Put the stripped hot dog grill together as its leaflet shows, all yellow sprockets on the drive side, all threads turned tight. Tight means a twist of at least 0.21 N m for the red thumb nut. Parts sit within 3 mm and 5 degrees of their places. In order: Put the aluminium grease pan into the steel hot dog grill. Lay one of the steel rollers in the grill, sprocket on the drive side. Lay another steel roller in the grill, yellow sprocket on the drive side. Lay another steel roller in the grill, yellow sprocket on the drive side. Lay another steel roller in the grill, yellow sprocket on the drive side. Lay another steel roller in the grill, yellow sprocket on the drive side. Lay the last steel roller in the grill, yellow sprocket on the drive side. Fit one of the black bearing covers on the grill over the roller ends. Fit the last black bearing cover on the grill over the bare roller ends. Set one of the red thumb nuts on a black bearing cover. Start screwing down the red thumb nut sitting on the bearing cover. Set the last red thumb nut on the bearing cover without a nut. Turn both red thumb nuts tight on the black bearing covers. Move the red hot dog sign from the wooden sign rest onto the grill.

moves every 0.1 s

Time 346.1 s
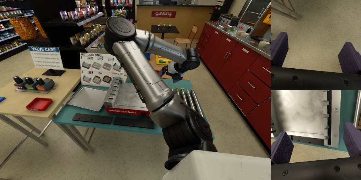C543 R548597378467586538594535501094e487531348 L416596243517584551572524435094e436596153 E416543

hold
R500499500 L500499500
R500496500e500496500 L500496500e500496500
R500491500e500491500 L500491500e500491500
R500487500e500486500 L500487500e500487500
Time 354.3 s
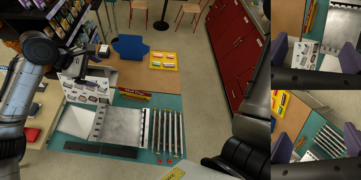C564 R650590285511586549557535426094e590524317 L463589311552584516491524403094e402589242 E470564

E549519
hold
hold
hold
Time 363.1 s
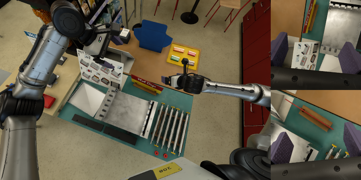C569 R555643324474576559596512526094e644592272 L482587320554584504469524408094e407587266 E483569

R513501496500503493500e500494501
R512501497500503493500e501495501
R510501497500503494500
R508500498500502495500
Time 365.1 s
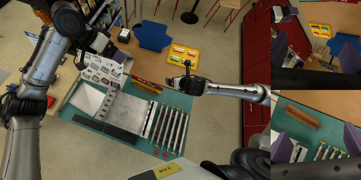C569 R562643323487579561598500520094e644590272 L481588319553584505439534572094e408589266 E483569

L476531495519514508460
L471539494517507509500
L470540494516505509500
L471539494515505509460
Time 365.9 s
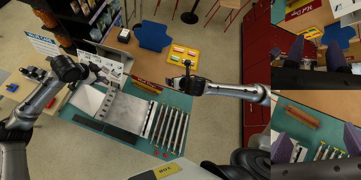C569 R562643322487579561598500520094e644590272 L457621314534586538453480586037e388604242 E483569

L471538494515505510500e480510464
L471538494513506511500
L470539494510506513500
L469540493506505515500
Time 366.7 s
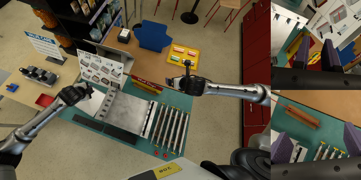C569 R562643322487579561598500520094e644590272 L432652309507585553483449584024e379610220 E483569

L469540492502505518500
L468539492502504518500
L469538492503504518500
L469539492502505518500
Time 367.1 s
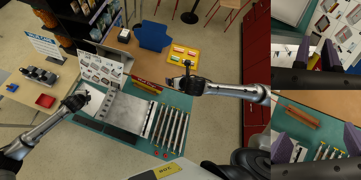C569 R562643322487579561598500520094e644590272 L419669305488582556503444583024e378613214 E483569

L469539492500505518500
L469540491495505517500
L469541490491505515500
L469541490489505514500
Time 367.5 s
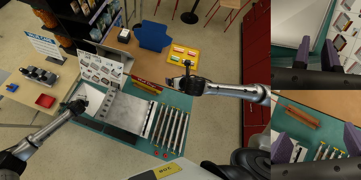C569 R562643322487579561598500520094e644590272 L406686302473581553523452585024e380616213 E483569

L469541490489505515500
L469540490489504515500
L469540490489504515500e511509512
L468540490489504515500e513510514
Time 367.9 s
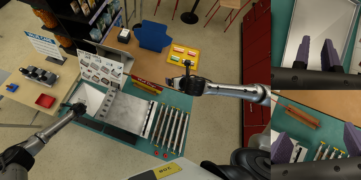C569 R562643322487579561598500520094e644590272 L391706297456580540539476589024e384620217 E483569

L469539490489505515500
L470540490489505515500
L472537490489504514500
L482523494493503509500
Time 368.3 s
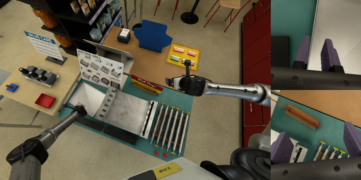C569 R562643322487579561598500520094e644590272 L378722293443576531547499588024e392627223 E483569

hold
L499500500
hold
L500502500
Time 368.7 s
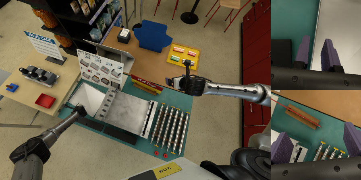C569 R562643322487579561598500520094e644590272 L378722293442575531548500588024e394628224 E483569

L498509502
L495516503
L496520503500500499500
L498519501500500499476
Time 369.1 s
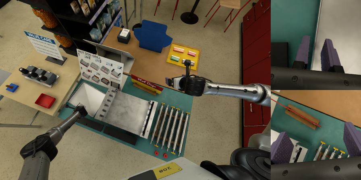C569 R562643322487579561598500520094e644590272 L376728294442576531548500588024e399631226 E483569

L500512500
L501505500
hold
hold
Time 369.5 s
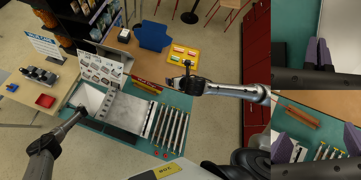C569 R562643322487579561598500520094e644590272 L376731294443576531548500588003e402633228 E483569

hold
hold
L500500500
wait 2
L500476500
L500453500
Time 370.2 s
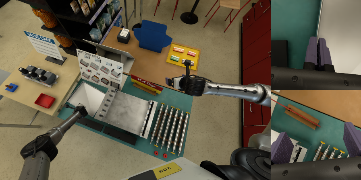C569 R562643322487579561598500520094e644590272 L377725293442576531548500588002e399631226 E483569

L496439501
L498440501
L501441501e468466488
L500441501
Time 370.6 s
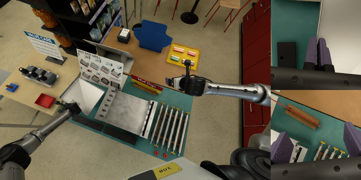C569 R562643322487579561598500520094e644590272 L376704293443576531548500588002e383617219 E483569

L501441500
L508445498501499500500
L526462492501498500500
L543480486501498500500
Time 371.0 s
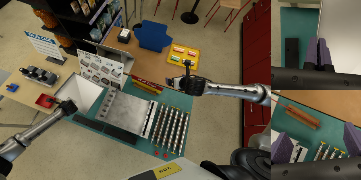C569 R562643322487579561598500520094e644590272 L381682292442576530547500588002e375607214 E483569

L553493483501498500500
L555498482501498499500
L555499482501497499500e513516510
L555500481e515518512
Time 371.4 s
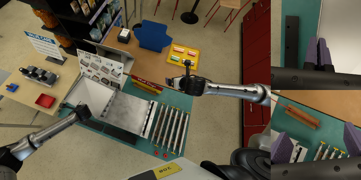C569 R562643322487579561598500520094e644590272 L406680283441575529543499590002e379612217 E483569

L556500482501498500500e518521513
L556500481501497499500e522523513
L555499482501497499500
L555500481501498499500
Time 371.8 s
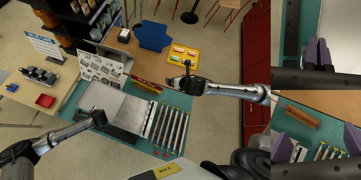C569 R562643323487579561598500520094e644590272 L429680275440575527539499592002e388622222 E483569

L555500481501498500500
L554500482501498500500
L548500485501498499500e528507529
L540500487e523482552
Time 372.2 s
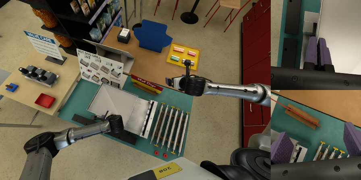C569 R562643322487579560598500520094e644590272 L449681268440575525537498593002e401630230 E483569

L533499490501499499500e525471560
L538499487500498499500e537474558
L547501483500497500500e551481553
L542510486e550491536
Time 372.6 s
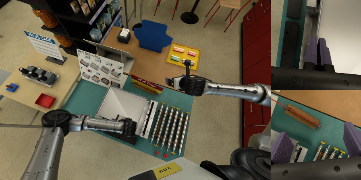C569 R562643322487579561598500520094e644590272 L466681263439575524535498594002e417621254 E483569

L529522491e537505514
L513520495500499499500e518509501
L504509497e505505499
hold
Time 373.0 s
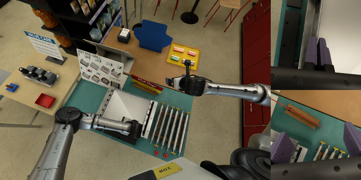C569 R562643322487579561598500520094e644590272 L474687260439575523533498594002e427623258 E483569

hold
L500509500
L500517501502500499500
L500520500
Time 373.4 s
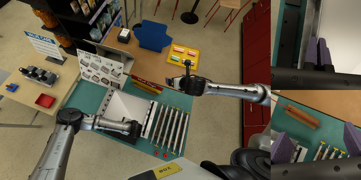C569 R562643322487579561598500520094e644590272 L474691260439575524533498594002e427624257 E483569

L501517500
L501515500501500500500
L500514501
L500516501
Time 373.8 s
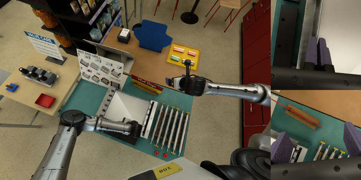C569 R562643322487579561598500520094e644590272 L474699260439575524533497594002e429627255 E483569

L500519500
L501522499
L500522500
L500517500
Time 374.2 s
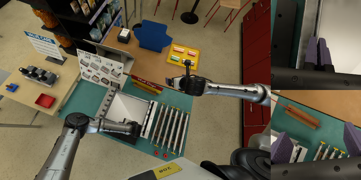C569 R562643322487579561598500520094e644590272 L474708260438575524533497594002e432631253 E483569

L500510501
L501504500
hold
L500500500
hold
L500501500500500500517
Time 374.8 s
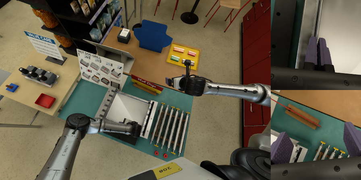C569 R562643322487579561598500520094e644590272 L474710260439575524533497594003e433632252 E483569

hold
hold
hold
hold
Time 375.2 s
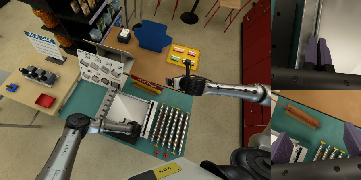C569 R562643322487579561598500520094e644590272 L474710260439575524533498594003e433632252 E483569

hold
hold
hold
R500502497499501500460 L499497499
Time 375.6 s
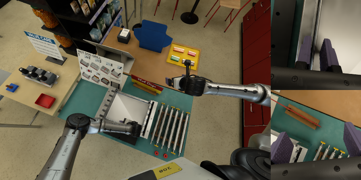C569 R562643323487579561598500520094e644590272 L474710260439575524533497594019e433632252 E483569

R498514482499504500460 L499480499e494490508
R495528466498506500460 L499460500
R493535458498508500500 L497449501500501500500
R494535458497509500500e490527498 L492451502500503500500
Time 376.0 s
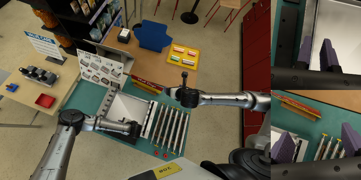C569 R560652311492580560599501513086e643597271 L474696260439576525534497594020e428626256 E483569

R495535458497509500460e489528496 L479459505500507500500
R494535458498509500460e489532493 L465469508499511500500
R493536457497509500468 L455477509498514501500
R494536457497509500500 L452482508498516501500
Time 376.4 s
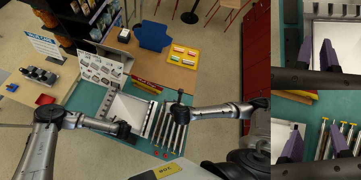C569 R558669291501583556600501498046e638610268 L458681263445576534550498586020e414612259 E483569

R495535457498508500500 L453484509499516500500
R494535457498508500500 L453484509499515499500e453461485
R494535457497509500500 L453484509499515500500e447470469
R494535458497509500500 L453484508499516500500e443477453
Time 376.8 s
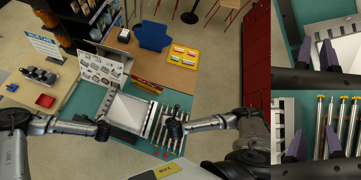C569 R556682275506584554599501487036e631624261 L441675266453577543566499575020e393597251 E483569

R495535457497508500500 L453485508499516500500e444480442
R494535457497508500500 L453485508499516500500e449480435
R494534457498509500500 L453484509499516500500e457481431
R494535457498509500500 L453484508499516499500e465481429
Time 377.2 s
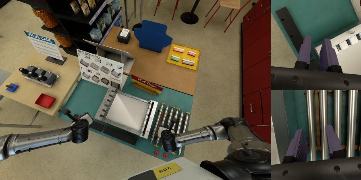C569 R553699254514586549596501472036e625636250 L418668270466578552584500555020e372588225 E483569

R494535457497509500500 L452484508499516499500e473479433
R495532460497508501500 L456485508500515500500e482479445
R497520475 L473490506501510500500e491487467
R500507491 L491497502e497496487
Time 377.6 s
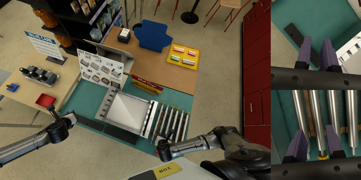C569 R551710241517588545593500464036e619643240 L404663273475579557592500540020e364581203 E483569

hold
hold
R506511516500501500500
R513522534 L500500500
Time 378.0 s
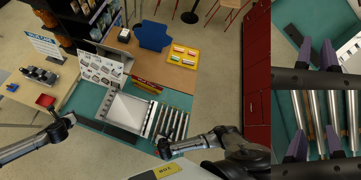C569 R553713245517588545593500463036e619643241 L404663273476578557592500539020e364581202 E483569

R518527544
R516527541
R513526532499500500500
R510523524
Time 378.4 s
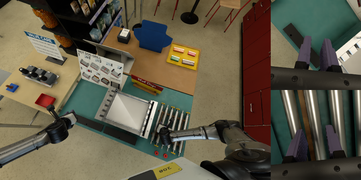C569 R559723260518588545593500463036e620641248 L404663273476578557592500539020e364581202 E483569

R507521516
R504518509500500500464
R502512504
R500505502
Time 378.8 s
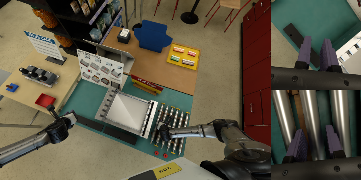C569 R561731265518588545593500463035e618641249 L404663273476578557592500539020e364581202 E483569

hold
hold
hold
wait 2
R500493500
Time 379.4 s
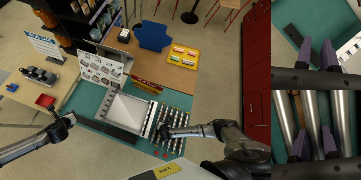C569 R561731265518588545593500463025e618642249 L404663273476578557592500539020e364581202 E483569

R500483500
R501465500
R500450500 L500500500
R500443501e519481510
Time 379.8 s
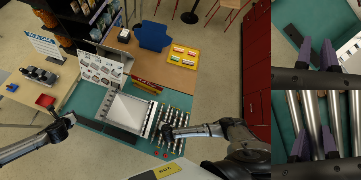C569 R561715264518588545593500463025e623637250 L404663273476578557592500539020e364581202 E483569

R500442501e517482511
R498443503501499499500e513484510
R494445504501497498500
R485456511501491497500
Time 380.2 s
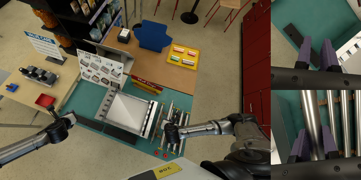C569 R559691266517587546594499467025e629630255 L404663273476578557592500539020e364581202 E483569

R477469517502485495500
R472483520503482494500
R471492520503481494500
R471497520503481494500
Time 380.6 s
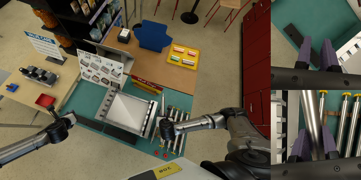C569 R548685274512584553599491493025e623632262 L404663273476578557592500539020e364581202 E483569

R471498520503482495500
R471499520502482495500
R471499520502482494500
R471499520503481494500
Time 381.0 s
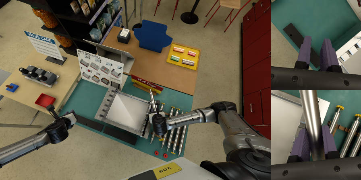C569 R537685281505582558597483516025e614634270 L404663273476578557592500539020e364581202 E483569

R471498519503481495500
R472498519502482495500
R472498519502482494500
R471498520503482494500
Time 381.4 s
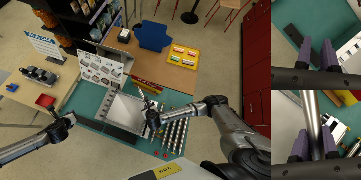C569 R523684291494579561586473544025e605633278 L404663273476578557592500539020e364581202 E483569

R471499519503481495500
R472499519502481495500
R472499519502482494500
R471498519502482494500
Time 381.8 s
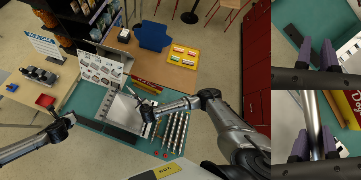C569 R512684298485578561571466562025e597630286 L404663273476578557592500539020e364581202 E483569

R471498518503481494500
R471498518503481495500
R472499518502482494500
R471502518502482494500
